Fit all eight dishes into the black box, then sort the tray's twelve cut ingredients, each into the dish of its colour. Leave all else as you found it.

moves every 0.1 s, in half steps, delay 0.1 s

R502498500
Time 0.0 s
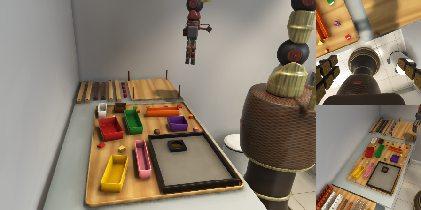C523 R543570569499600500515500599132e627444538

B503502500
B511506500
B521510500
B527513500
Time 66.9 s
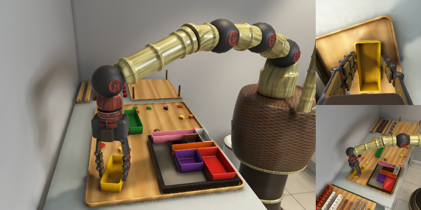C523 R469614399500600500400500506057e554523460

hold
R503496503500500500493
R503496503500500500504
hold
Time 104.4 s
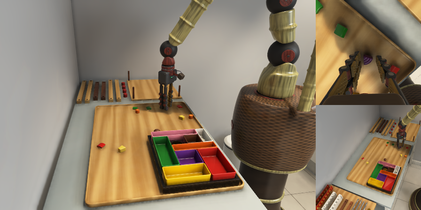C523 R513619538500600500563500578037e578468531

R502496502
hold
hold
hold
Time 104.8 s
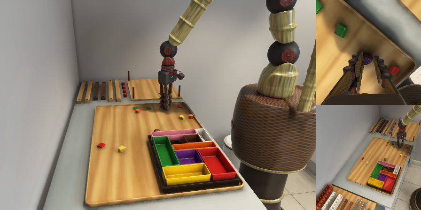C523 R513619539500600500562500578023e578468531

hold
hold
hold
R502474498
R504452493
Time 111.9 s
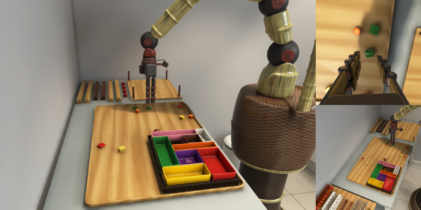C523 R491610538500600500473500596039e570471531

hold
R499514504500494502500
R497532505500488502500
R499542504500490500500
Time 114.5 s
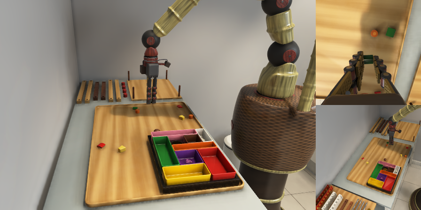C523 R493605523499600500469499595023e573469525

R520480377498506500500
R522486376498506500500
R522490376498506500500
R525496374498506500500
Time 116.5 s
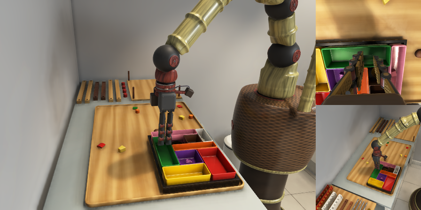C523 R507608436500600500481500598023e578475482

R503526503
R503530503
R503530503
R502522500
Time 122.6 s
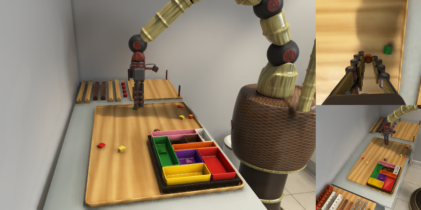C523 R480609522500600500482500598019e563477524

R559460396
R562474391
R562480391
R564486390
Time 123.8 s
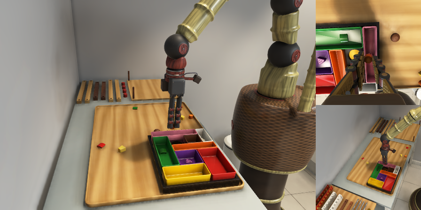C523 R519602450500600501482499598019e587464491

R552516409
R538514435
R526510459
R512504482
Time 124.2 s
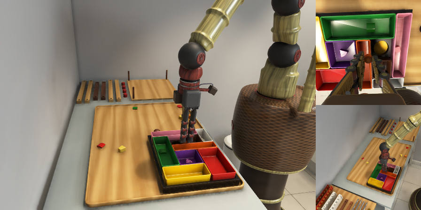C523 R526605436500600500481499598019e589466485

R505500495
hold
hold
R502510500
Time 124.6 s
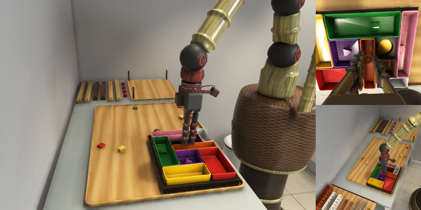C523 R527606435500600500481500598019e589467483

R502522500500500502508
R502520500
hold
hold
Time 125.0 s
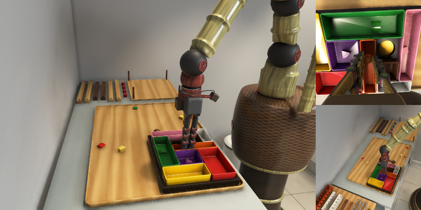C523 R527610434499600500481500598019e588469482

hold
hold
hold
hold
R498480508
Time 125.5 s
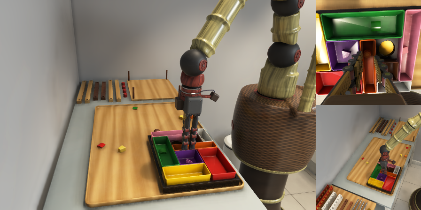C523 R527610434499600500481500598027e588469482

R492462519498498500515
R475456546498494500500
R460466575500488500500
R446480594502484500500
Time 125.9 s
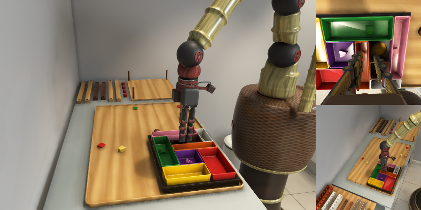C523 R524603441499600499478501598027e589466486

R440490599502482500500
R440500601502480500500
R440506601500480500500
R448512593502482500500
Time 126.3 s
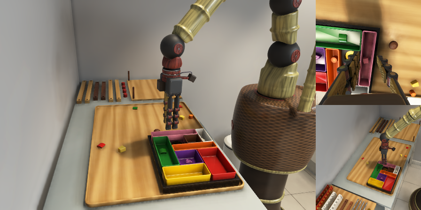C523 R509603464500600499464501593042e583466497

R455518578502486500500
R469518554
R482514535502496502500
R492506517
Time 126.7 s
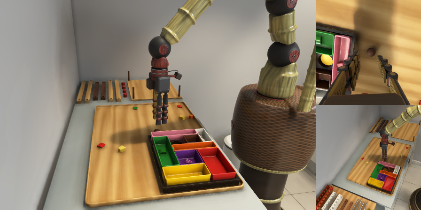C523 R501607476500600499457501590042e577468502

R501500506
hold
hold
R502510500
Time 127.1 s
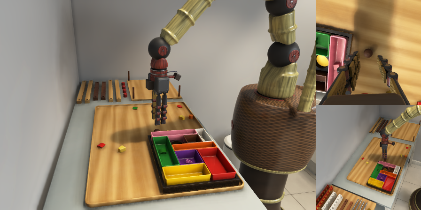C523 R501607476499600500457500590042e577469502

R502524500
R504534501
R504532501
R503534503
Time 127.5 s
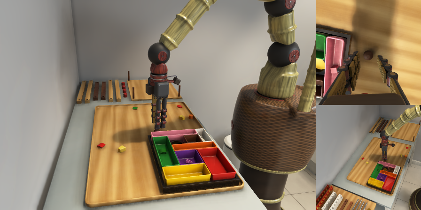C523 R501613476499600500457500590042e575471501

R503534503
R503526503
R502514500
R502504500
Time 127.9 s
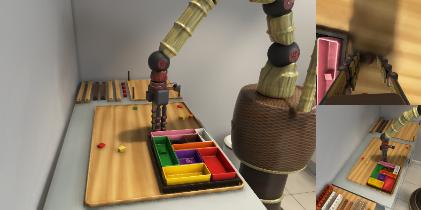C523 R501620476499600500457500590042e572475500

hold
hold
R503496503500500500483
hold
hold
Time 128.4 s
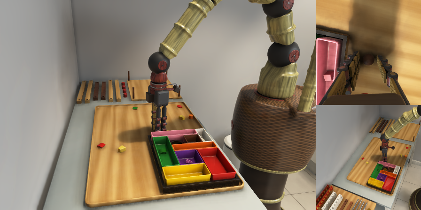C523 R501620476499600500457500590042e571475500

hold
hold
hold
hold
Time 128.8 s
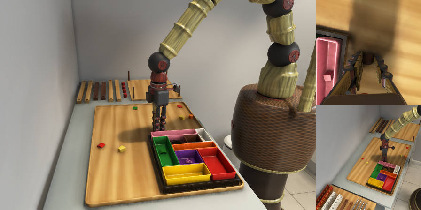C523 R501620476499600500457500590026e571475500

hold
R502484500
R502468500
R502454500
R504448501
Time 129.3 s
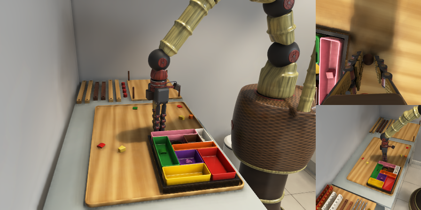C523 R502615476499600500457500590026e573473501

R512440492
R525436481
R553442457
R580456436
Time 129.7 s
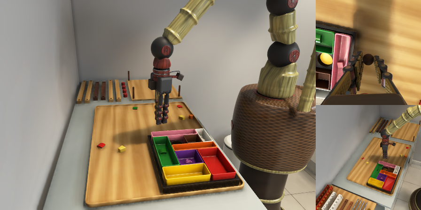C523 R507604472499600500457500590026e582465501

R598478422
R600496420
R593514427
R580522438
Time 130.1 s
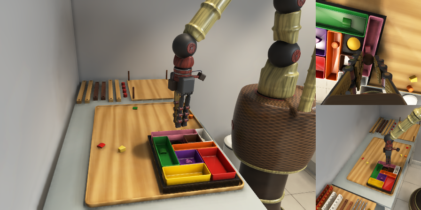C523 R526602456499600500457499590026e593461495

R559526456
R539522472
R519512488
hold
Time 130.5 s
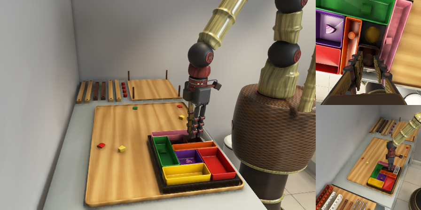C523 R535607448499600500457499590026e595462491

hold
hold
R502504500
R502512500498500500508
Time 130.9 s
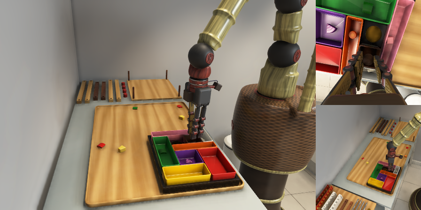C523 R535607448499600500457500590026e594462491

R503512503
R502502502500500500500
hold
hold
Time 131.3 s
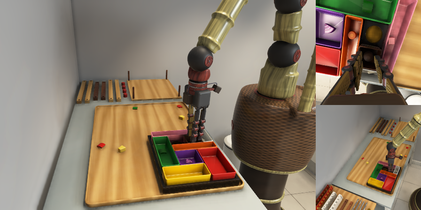C523 R535609448500600500457500590034e593463490

hold
hold
hold
R503482515
R501468533500500500497
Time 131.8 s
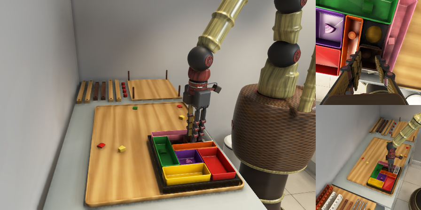C523 R535609449500600500457500590034e593463490

R499464567500498500500
R498474598500496500500
R495482620
R493488628500496500500
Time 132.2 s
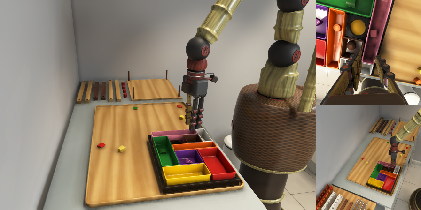C523 R534603467500600499455501590031e598457501

R495494630502496500500
R495498630502496500500
R495500628502496500500
R495502630502496500500
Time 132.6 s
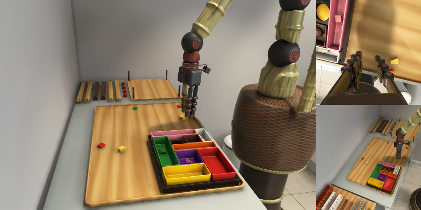C523 R532603491500600498453501588031e599455510

R497506631504496499500
R495508630504496499500
R493510630502496500500
R493512630502496500500
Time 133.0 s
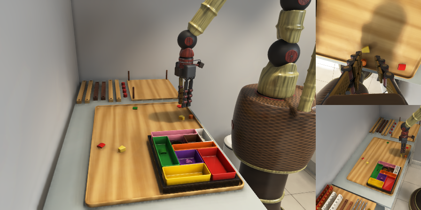C523 R531605520500600498450501587031e598455523

R495514620504496501500
R497516604
R499516578502498500500
R499512551
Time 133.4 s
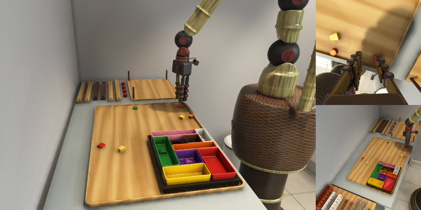C523 R530608540500600499449501586031e595457530

R500506525
hold
hold
R500496500502500500500
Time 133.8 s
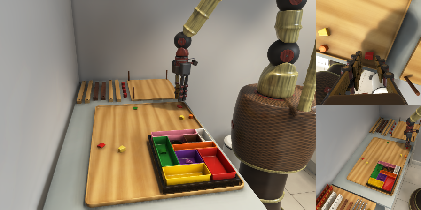C523 R530610545500600499448501586031e594458533

hold
hold
R505502505500510500507
R508508508500520500500
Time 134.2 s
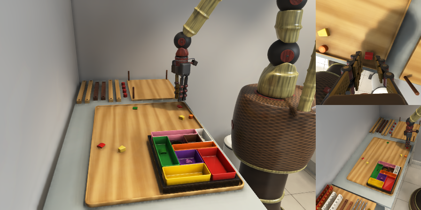C523 R529610545500600500450500587031e593458533

R510516509500522500500
R507524506500518500500
R505534503
R503538503500504500500
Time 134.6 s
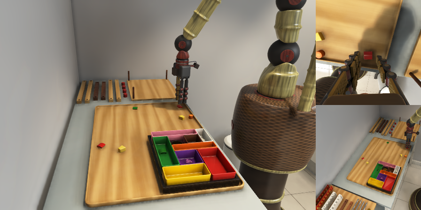C523 R530614546500600500461500592038e592460534

R504530501
R502516500
hold
hold
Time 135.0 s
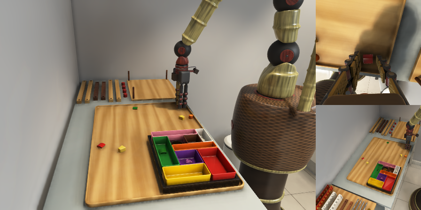C523 R531620546500600500462500593038e587463535

R502496502500500502483
hold
hold
hold
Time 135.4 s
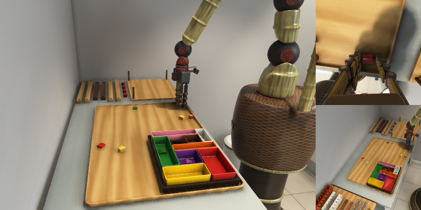C523 R531620546499600500462500593035e587463535

hold
hold
hold
hold
